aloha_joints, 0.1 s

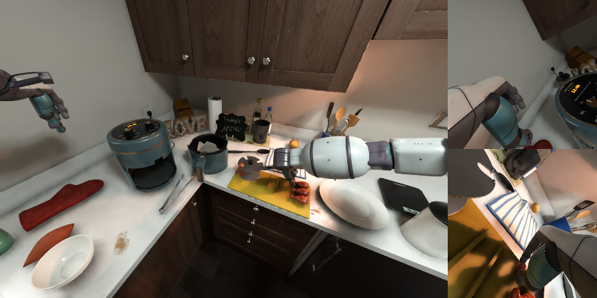R joints 103 48 -120 102 44 -84 84, 685 -369 941, -19 -41 -89, 91 -42 0, 8, tips 22 38 154, 23 80 155, 9 55 87. L joints 15 108 4 120 61 -66 73, 599 550 1330, 21 13 -97, -82 -51 -25, 49, tips 22 -23 153, 30 -93 154, 6 -93 154. Torso joints 551. Base. Head 0 36. Camera 139 0 1547, 81 0 -59, 0 -100 0
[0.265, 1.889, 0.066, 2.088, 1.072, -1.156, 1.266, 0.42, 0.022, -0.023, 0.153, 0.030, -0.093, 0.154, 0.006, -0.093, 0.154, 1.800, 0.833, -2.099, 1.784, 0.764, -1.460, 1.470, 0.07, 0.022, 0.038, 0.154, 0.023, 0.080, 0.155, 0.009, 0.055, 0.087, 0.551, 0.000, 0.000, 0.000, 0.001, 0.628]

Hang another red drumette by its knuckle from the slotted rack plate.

[0.266, 1.890, 0.066, 2.088, 1.072, -1.157, 1.266, 0.41, 0.022, -0.023, 0.153, 0.030, -0.093, 0.154, 0.006, -0.093, 0.155, 1.800, 0.837, -2.096, 1.785, 0.767, -1.453, 1.469, 0.00, 0.022, 0.042, 0.153, 0.024, 0.074, 0.154, 0.009, 0.055, 0.085, 0.551, 0.000, 0.000, 0.000, 0.000, 0.628]
